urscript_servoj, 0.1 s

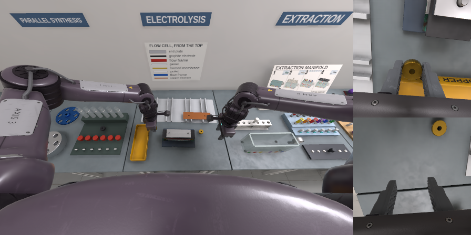R joints 91 56 -111 116 -71 -9 58, 394 -230 969, 0 0 -100, 100 0 0, 46. L joints 89 29 -120 94 -60 -3 66, 458 134 912, 0 0 -100, -100 -1 0, 29. Torso joints 852. Base. Head 0 57. Camera 126 -1 1549, 54 0 -84, 0 -100 0
servoj([1.5826, 0.9813, -1.9400, 2.0298, -1.2372, -0.1534, 1.0180]) # right
rq_move(149) # right
servoj([1.5588, 0.4996, -2.0877, 1.6482, -1.0536, -0.0513, 1.1461]) # left
rq_move(188) # left
set_torso([0.852])
set_base([0.000, 0.000, 0.0000])
set_head([0.0014, 0.9994])

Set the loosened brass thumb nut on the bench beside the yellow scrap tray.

servoj([1.5829, 0.9826, -1.9398, 2.0319, -1.2376, -0.1539, 1.0188]) # right
servoj([1.4987, 0.4785, -2.1029, 1.5938, -1.0066, -0.0830, 1.1207]) # left
rq_move(255) # left
set_head([0.0024, 0.9970])
